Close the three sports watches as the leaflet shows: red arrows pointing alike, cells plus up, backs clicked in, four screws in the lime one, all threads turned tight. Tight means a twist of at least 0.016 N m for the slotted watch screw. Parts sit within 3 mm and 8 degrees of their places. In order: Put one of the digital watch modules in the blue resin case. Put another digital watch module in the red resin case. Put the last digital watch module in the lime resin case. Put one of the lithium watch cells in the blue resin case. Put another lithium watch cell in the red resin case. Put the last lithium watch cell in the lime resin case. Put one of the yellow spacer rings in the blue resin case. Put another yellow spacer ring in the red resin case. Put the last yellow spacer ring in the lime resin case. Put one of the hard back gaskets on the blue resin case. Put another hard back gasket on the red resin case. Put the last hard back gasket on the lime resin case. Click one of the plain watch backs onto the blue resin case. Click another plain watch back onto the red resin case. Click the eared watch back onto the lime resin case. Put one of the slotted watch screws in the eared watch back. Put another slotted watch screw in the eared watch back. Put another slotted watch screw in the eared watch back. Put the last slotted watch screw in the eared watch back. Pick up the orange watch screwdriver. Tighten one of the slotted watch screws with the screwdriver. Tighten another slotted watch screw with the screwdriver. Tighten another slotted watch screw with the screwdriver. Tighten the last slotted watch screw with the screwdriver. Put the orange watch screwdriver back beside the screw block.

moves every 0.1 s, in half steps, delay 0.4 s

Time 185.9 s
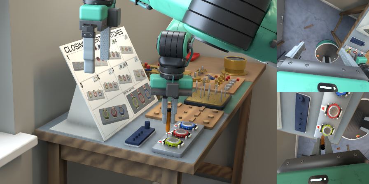C517 R524612549500600500597500525012e555540634 L479559490500600500518500598110e532517414

R502498501500392500500e498504496
R503498499500392500500
R501498498500394500500
R501500498502394501500
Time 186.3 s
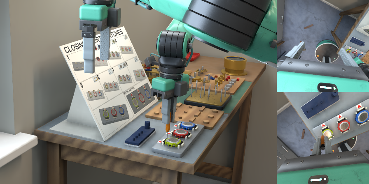C517 R524612549500600500550500587012e555542634 L479559490500600500518500598110e532517414

R502500501502400501500e498502499
R502498501500438500500
R502498501500478500500
hold
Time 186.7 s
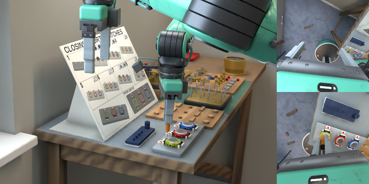C517 R524612549500600500463500593012e555543634 L479559490500600500518500598110e532517414

R503498499
hold
hold
hold
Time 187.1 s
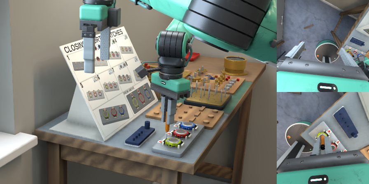C517 R524612549500600500439500579012e555542634 L479559490500600500518500598110e532517414

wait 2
R503500502
R504502501
R504502498
R505502496
R503500499
R501502503
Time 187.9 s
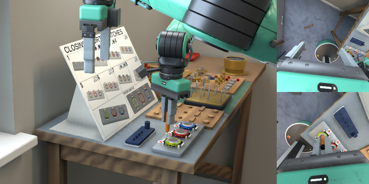C517 R524613549500600500439500579012e555542634 L479559490500600500518500598110e532517414

hold
hold
hold
R503498499
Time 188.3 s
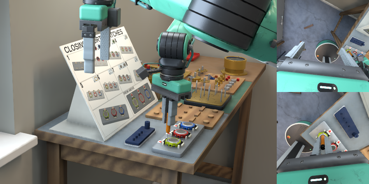C517 R524613548500600500439500579012e555543634 L479559490500600500518500598110e532517414

R503496499
R503494499
R503494499500498500500
R503494499500492500500
R502492501500490500500
R499494504500498500500
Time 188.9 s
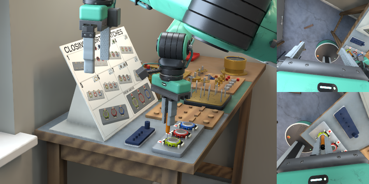C517 R524613548500600500439500579012e555543634 L479559490500600500518500598110e532517414

R498498506500508500500
R499500504500508500500
R502498501
hold
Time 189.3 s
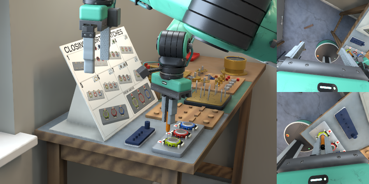C517 R524612549500600500436500577012e555542634 L479559490500600500518500598110e532517414

hold
R504502501
R504506501
R502506501
hold
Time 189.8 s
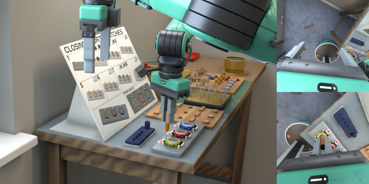C517 R524612549500600501438500579012e555542634 L479559490500600500518500598110e532517414

hold
hold
R504498498
R505498496
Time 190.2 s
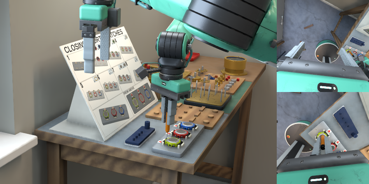C517 R524613549500600500438500579012e555543634 L480559490500600500518500598110e532517414

R504500498
R501500503
hold
hold
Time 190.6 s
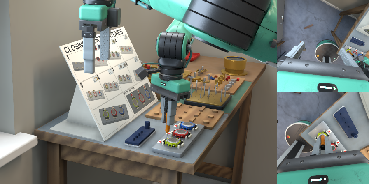C517 R524613549500600501438499579012e555543634 L479559490500600500518500598110e532517414

hold
R502500501500546500500
R502502501500590500500
R502502501499608502500e499496497
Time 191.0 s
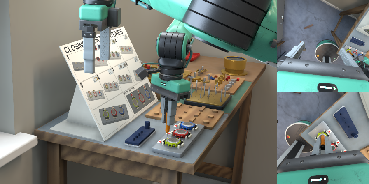C517 R524613549500600500438500579012e555543634 L480559490500600500518500598110e532517414

R502502501499608502500
R502502501500608500500
R502502501500610500500
R503502502500610500500e499492497
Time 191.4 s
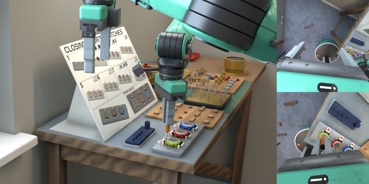C517 R524613549500600500497500600012e555542634 L480559490500600500518500598110e532517414

R504502501499608502500
R504502501500608500500
R504502501500610500500
R504502501500610500500
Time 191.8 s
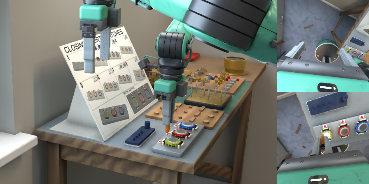C517 R524613549500600500570500571012e555541634 L479559490500600500518500598110e532517414

R504502501500610500500e498494496
R504502501500610500500
R503502499500610500500
R503502499498608499500e499494497
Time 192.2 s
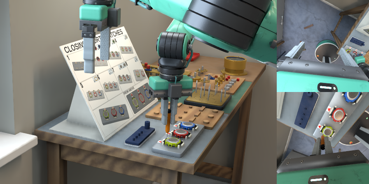C517 R524613549499600500600501498012e555540634 L479559490500600500518500598110e532517414

R503500499498598499500
R503496499500558500500
R503492499500506500500
R503492499500452500500
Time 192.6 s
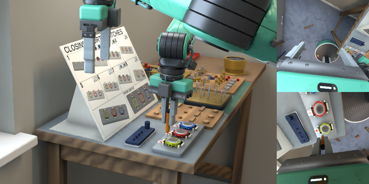C517 R524613549500600500568500427012e555538634 L479559490500600500518500598110e532517414

R503496502500412500500
R502498501500396500500
R502498501500394500500e498506499
R502498501500394500500
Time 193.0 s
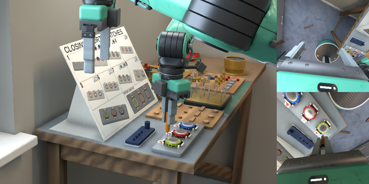C517 R524612549500600500568500426012e556538633 L479559490500600500518500598110e532517414

R502498501500394500500
R502498501500394500500
R500498500500392500500e498504499
R500498500500394500500
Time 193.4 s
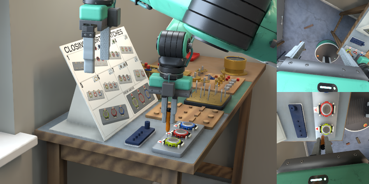C517 R524612549500600500600500496012e556539634 L479559490500600500518500598110e532517414

R500498500500394500500
R502500501500394500500
R502498501500394500500
R503498499500392500500e498506499
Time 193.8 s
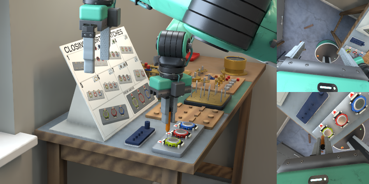C517 R524612549500600500573500568012e555541634 L479559490500600500518500598110e532517414

R503498499500392500500
R503498499500394500500
R502500501500402500500e498504496
R500500500500438500500
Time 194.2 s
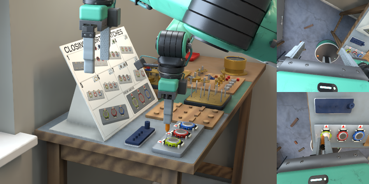C517 R524612549500600500502500600012e555543634 L479559490500600500518500598110e532517414

hold
R503496499499496502500
hold
R502498501
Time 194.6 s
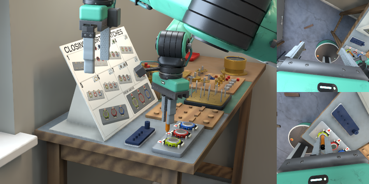C517 R524612549500600500440500580012e555543634 L479559490500600500518500598110e532517414

hold
hold
hold
R502500501
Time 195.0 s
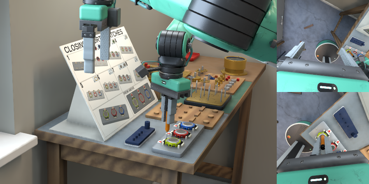C517 R524612549500600500439500579012e555543635 L479559490500600500518500598110e532517414

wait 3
R502502501
R503504499
R506502499
R508500496
R504502498
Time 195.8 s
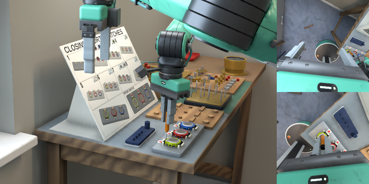C517 R523613549500600500439500579012e555543635 L479559490500600500518500598110e532517414

R500502500
hold
hold
R502502501
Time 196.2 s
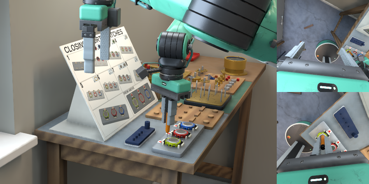C517 R524613549499600500439499579012e555543634 L479559490500600500518500598110e532517414

hold
R502502501502506501500
R502502501500542500500
R502502501500580500500
R502502501500598500500
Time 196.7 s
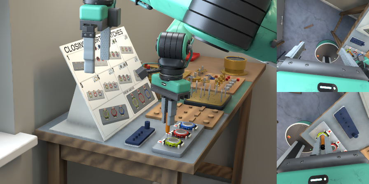C517 R524613549500600500439500579012e555544635 L480559490500600500518500598110e532517414

R502502501500602500500e498498496
R502502501500604500500
R502502501500604500500
R503502502499604502500e502494501
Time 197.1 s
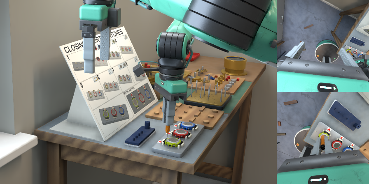C517 R524613549500600500483500599012e555544634 L480559490500600500518500598110e532517414

R503502502499602502500
R503502502500604500500
R502502501500604500500
R503502499500602500500e498496496
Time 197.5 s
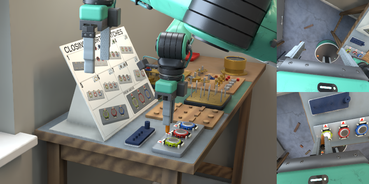C517 R524613549500600500556500583012e555542634 L479559490500600500518500598110e532517414

R503502499500604500500
R503502499500604500500
R503502499500604500500
R503502499499602502500e499494497
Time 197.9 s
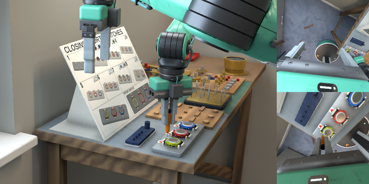C517 R524613549500600500598500521012e555541634 L480559490500600500518500598110e532517414

R503502499499596502500
R503502499500566500500
R503502499500532500500
R502502501500516500500
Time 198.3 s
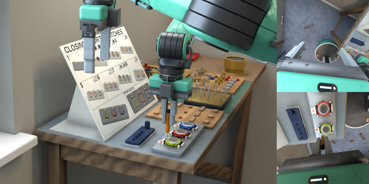C517 R524613549500600500585500448012e555540634 L479559490500600500518500598110e532517414

R502502501500512500500
R502502501500512500500
R503502499500512500500
R503502499500512500500
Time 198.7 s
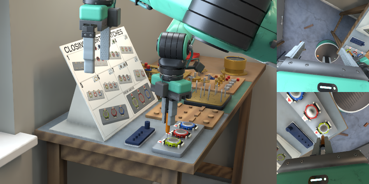C517 R524613549500600501563501422012e555539633 L479559490500600500518500598110e532517414

R503502499500512500500
R503502499499512502500
R503502499499512502500
R502502501498512499500
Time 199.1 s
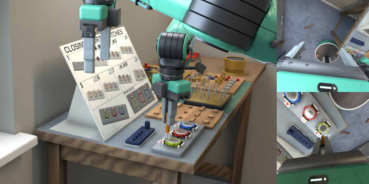C517 R524613549500600501557501418012e555539633 L479559490500600500518500598110e532517414

R502498501500498500500
hold
hold
hold
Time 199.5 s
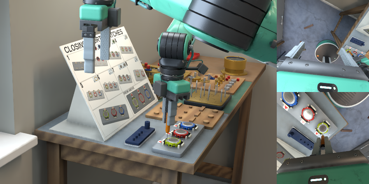C517 R524613549500600501550501413012e555539634 L480559490500600500518500598110e532517414

hold
R503498499500490500500
R503498499498482499500
R503494499498486499500
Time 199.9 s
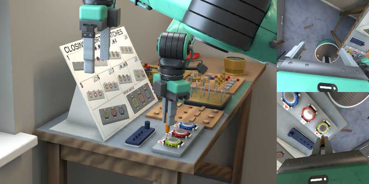C517 R524613549499600501553501415012e555539634 L479559490500600500518500598110e532517414

R502492501500488500500
R506492502500456500500
R511496505500416500500
R513498506500398500500
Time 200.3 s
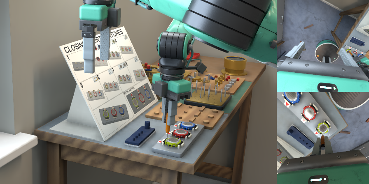C517 R524612549500600500561500420012e555540634 L479559490500600500518500598110e532517414

R513498506500394500500e504504508
R511498505500394500500e502502501
R512498503500396500500e502506504
R512500503500394500500e502508504
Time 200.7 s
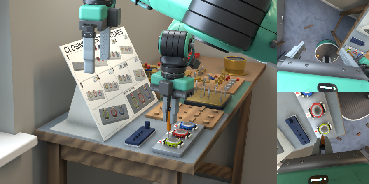C517 R526612549500600500592500460012e556541635 L479559490500600500518500598110e532517414

R511498505500394500500e504506508
R511498505500394500500e502510504
R512498503500394500500e502508504
R512500503500394500500e502506504
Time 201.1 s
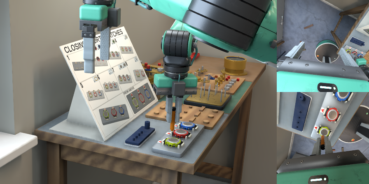C517 R528612550500600500593500537012e557541637 L479559490500600500518500598110e532517414

R512498503500394500500e502508504
R512498503500394500500e502508504
R512500503502394501500e502504504
R512498503502394501500e502504504
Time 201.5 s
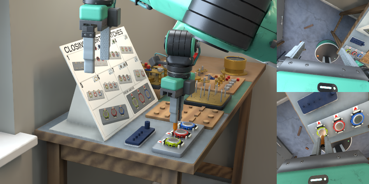C517 R530612551500600500529500596012e558542638 L479559490500600500518500598110e532517414

R512498503500400500500e504504508
R508498503500438500500
R504500501500478500500
hold
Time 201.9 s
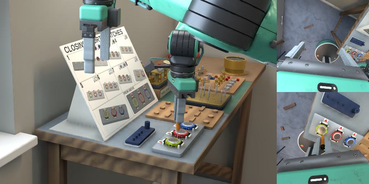C517 R532612552500600500453499588012e559543639 L479559490500600500518500598110e532517414

hold
R502500501
R503504502
R502504504
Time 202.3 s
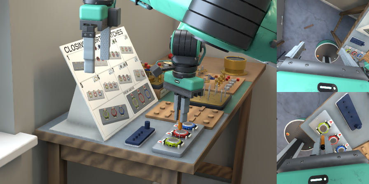C517 R533612552500600500437500578012e559543639 L479559490500600500518500598110e532517414

R499500504
R501500503
R503500499
R504500498
hold
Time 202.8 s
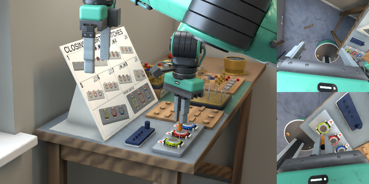C517 R533613553500600500437500578012e559544640 L479559490500600500518500598110e532517414

hold
hold
R502500501500544500500
R502502501500590500500
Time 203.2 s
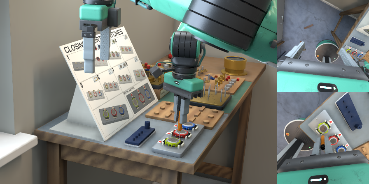C517 R533613552500600500437499578012e559544640 L479559490500600500518500598110e532517414

R501502503500606500500e500498500
R501502503500608500500
R502502501500610500500
R503502502499610502500
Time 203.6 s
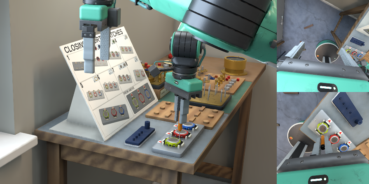C517 R533613553500600501475499597012e559544640 L480559490500600500518500598110e532517414

R503502502499608502500e502498501
R502502501500608500500
R503502499500610500500
R503502499500610500500e501498503
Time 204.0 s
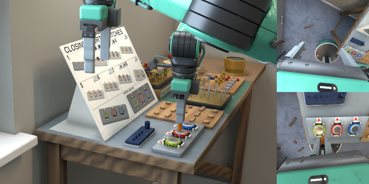C517 R533613553500600501544500590012e559543640 L479559490500600500518500598110e532517414

R503502499499610502500
R503502499499610502500
R503502499499608502500e500498500
R503502499500608500500
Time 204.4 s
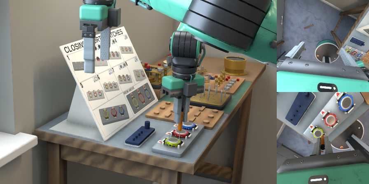C517 R533613553500600501595500530012e559542640 L479559490500600500518500598110e532517414

R503502499500610500500
R503500499500602500500
R502496501499558502500e502496501
R502492501499506502500
